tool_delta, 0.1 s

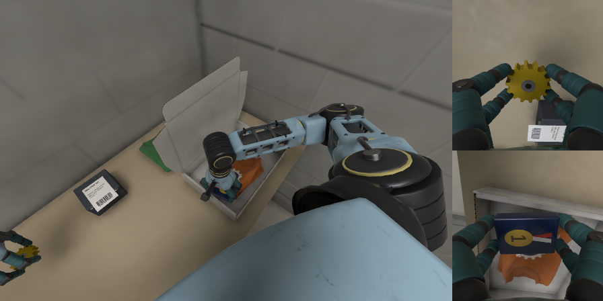R -16 555 237, 0 100 -1, -89 0 46, 70, tips 18 -44 131, 19 42 131, -19 42 131, -19 -44 131. L -526 533 40, -1 100 0, -78 -1 62, 39, tips 19 29 130, 19 -27 130, -19 -27 130, -19 29 131. Base. Head -34 54. Camera 670, 0 81 58, 100 0 0

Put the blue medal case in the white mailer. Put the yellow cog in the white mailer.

R428504499500499506485t500507500i500488499m500485499r500514499 L462447489501499500485t500495499i500511497m500511497r500486497 B500500500
